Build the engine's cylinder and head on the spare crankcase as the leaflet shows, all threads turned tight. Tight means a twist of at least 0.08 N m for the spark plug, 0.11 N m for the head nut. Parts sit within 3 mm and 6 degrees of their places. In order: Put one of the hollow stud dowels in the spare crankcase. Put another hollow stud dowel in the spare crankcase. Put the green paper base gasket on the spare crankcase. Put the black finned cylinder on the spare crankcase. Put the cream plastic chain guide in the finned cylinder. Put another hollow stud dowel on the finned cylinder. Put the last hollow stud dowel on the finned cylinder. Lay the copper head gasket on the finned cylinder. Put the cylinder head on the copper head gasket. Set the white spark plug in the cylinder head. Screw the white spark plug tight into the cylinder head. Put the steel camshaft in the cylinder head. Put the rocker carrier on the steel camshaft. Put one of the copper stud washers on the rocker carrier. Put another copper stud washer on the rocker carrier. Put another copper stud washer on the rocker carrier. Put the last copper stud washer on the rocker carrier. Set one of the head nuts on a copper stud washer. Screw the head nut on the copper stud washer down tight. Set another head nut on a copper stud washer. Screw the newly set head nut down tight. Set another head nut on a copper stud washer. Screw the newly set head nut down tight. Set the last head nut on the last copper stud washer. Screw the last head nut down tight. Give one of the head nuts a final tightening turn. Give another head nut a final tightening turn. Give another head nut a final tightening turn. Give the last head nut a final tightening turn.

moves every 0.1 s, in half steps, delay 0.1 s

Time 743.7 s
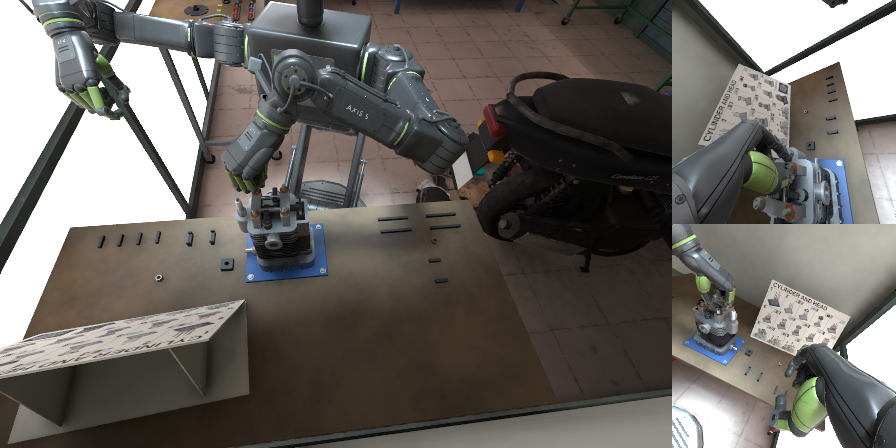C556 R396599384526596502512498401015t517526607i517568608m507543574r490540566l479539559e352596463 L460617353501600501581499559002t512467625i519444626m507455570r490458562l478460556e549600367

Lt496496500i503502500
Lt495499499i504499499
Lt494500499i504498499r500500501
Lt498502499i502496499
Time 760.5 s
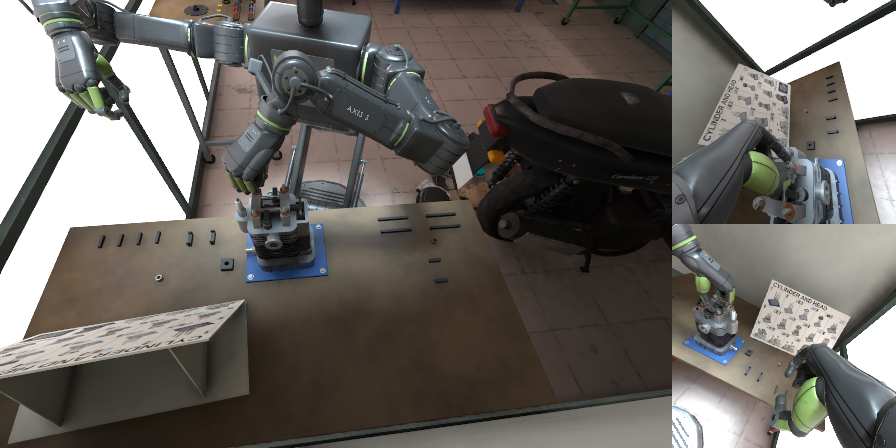C556 R396599384526596502512498401015t517526607i517568608m507543574r490540566l479539559e352596463 L461617353501600501581499559003t517467624i516443626m507455570r490458562l478460556e549601367

Lt497485495i503516494
Lt499484495
Li503516494
Lt500483496
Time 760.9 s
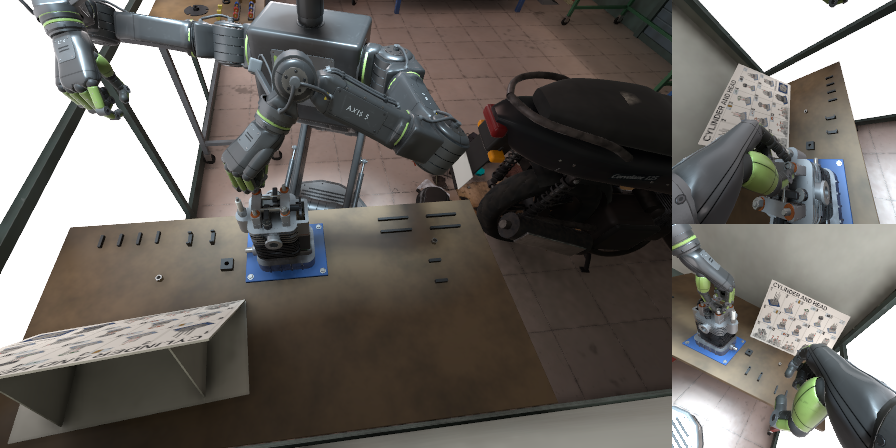C556 R396599384526596502512498401015t517526607i517568608m507543574r490540566l479539559e352596463 L460617353501600501581499559002t513466624i517443626m507455570r490458562l478460556e549601367

Lt501482496
Li500516494
Lt504483496
Lt496498500i503501500
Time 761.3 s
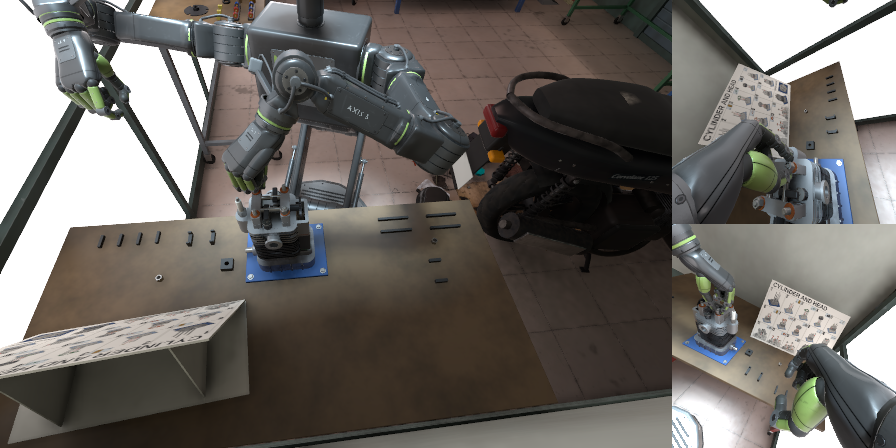C556 R396599384526596502512498401015t517526607i517568608m507543574r490540566l479539559e352596463 L461617353501600501581499559000t509465625i522445626m507455570r490458562l478460556e549601367

Lt495501500i504498500
Lt496502500i504497500
Lt501504500i500495500
Lt507506500i494494500
